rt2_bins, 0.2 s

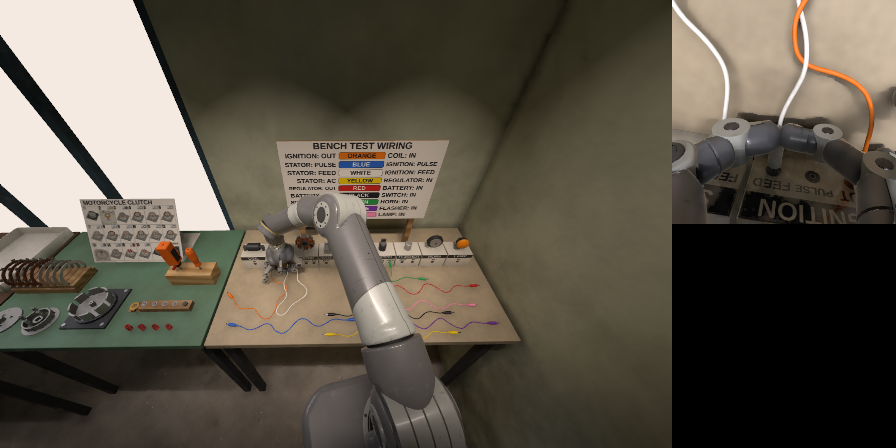R 687 206 35, 1 -6 -100, 11 99 -6, 0, tips 0 -14 159, 30 96 176, 0 6 161, -30 95 176. Base. Camera 21 138 907, 71 -17 -68, -23 -97 0

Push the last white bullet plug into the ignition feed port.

0 133 126 128 127 127 129 255 128 129 128 128 128 128 128 127 128 128 127 128 128 128 128
